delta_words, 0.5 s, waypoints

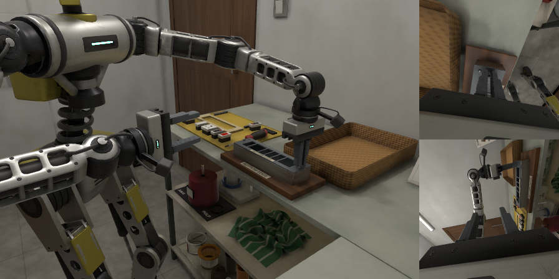R -39 217 609, 74 0 67, 0 100 0, 46. L 241 364 736, 0 100 0, -83 0 -55, 8. Base. Camera 1246, -1 37 93, 100 2 0

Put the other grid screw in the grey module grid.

R right 0 L down 6 close 8 B500500500
